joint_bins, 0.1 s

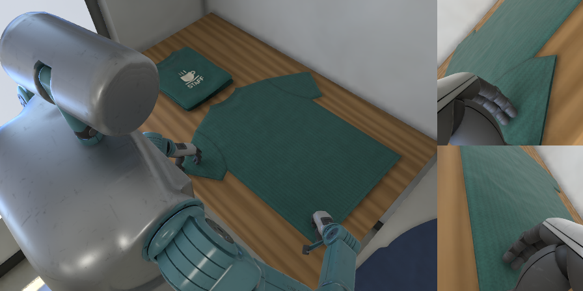R joints 26 42 -54 69 80 -29 -44, 433 -272 823, 0 0 -100, 71 71 0, 42, tips 15 19 124, 21 75 125, 4 75 125. L joints -8 37 -38 102 -3 -41 43, 318 219 823, 0 0 -100, -98 19 0, 41, tips 15 -19 124, 21 -75 125, 4 -75 125. Torso joints 482. Base. Camera -44 -404 1888, 38 46 -80, 72 -69 -6

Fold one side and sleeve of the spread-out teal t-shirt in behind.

128 127 128 127 129 128 127 112 128 128 128 128 128 128 128 128 128 128 128 128 127 128 129 128 110 128 128 128 128 128 128 128 128 128 128 128 128 128
